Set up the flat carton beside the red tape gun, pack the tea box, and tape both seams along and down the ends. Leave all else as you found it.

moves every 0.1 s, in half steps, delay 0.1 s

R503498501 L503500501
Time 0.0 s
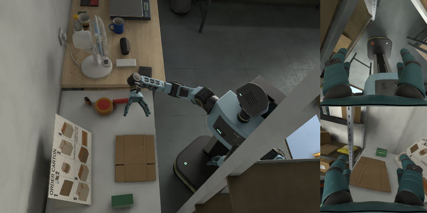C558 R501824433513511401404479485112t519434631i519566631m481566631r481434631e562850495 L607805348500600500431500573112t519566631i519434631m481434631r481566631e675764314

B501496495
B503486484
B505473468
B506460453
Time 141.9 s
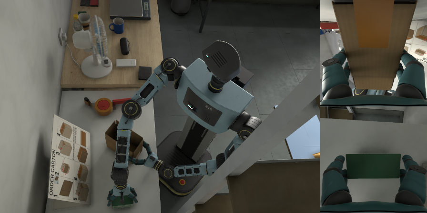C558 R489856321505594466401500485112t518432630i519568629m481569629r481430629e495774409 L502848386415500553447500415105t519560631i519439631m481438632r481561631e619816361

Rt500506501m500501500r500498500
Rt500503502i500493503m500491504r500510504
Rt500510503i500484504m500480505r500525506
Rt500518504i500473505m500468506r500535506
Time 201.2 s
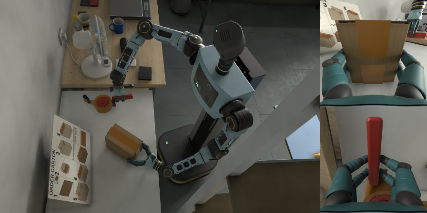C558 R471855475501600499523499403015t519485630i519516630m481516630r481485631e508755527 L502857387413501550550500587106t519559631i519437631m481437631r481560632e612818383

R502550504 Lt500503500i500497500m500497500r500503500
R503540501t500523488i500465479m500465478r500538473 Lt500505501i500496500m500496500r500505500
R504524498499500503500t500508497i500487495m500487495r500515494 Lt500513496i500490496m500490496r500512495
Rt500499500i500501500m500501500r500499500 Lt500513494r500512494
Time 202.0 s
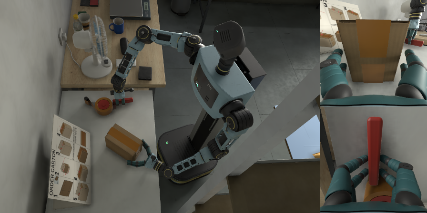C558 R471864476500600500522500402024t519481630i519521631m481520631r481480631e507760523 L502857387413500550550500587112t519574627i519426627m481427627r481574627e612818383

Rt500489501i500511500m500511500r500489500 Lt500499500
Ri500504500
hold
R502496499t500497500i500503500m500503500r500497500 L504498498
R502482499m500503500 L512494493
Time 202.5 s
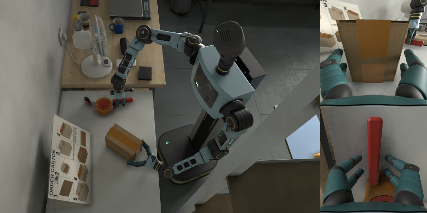C558 R471864476500600500522500403049t519467631i519533631m481533631r481467631e507760523 L502857387413500550550500587112t519573627i519427627m481427627r481573627e612818383

R502462499i500503500 L523490488
R502438499 L539486479
R503418501 L551482473
R503406501 L558480469
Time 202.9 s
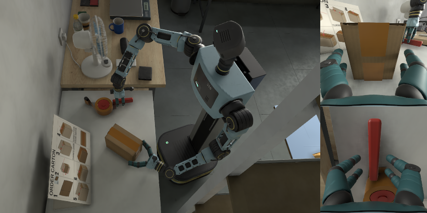C558 R471860476500600500522500403055t519464631i519535631m481535631r481465631e508758525 L505856385413501550550500587112t519573627i519427627m481427627r481573627e615818383

R503404501 L558480469
R502414499e510464522 L550482471e531500495
R502432499 L541486476e534496491
R502456499 L526490486
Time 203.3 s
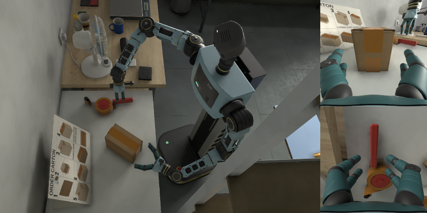C558 R471845476500600500522500403055t519464631i519536631m481535631r481465631e510752531 L514853380413501550550500587112t519573627i519427627m481427627r481573627e624818382

hold
hold
hold
hold
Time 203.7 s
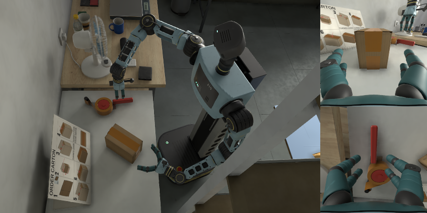C558 R471840476500600500522500403055t519464631i519536631m481535631r481465631e511750532 L517852379413501550550500587112t519573627i519427627m481427627r481573627e627817381

hold
hold
R504498498
hold
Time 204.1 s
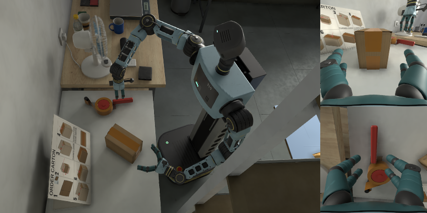C558 R471840476500600500522500403055t519464631i519536631m481535631r481465631e511750532 L517852379413500550550500587112t519573627i519427627m481427627r481573627e627817381

hold
R502498499
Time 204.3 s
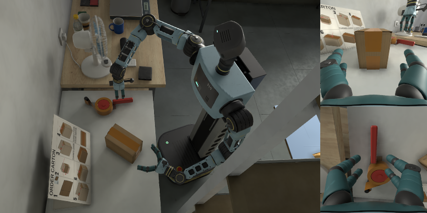C558 R471840476500600500522500403055t519464631i519536631m481535631r481465631e510750532 L517852379413500550550500587112t519573627i519427627m481427627r481573627e627817381

hold
hold
hold
hold
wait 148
done
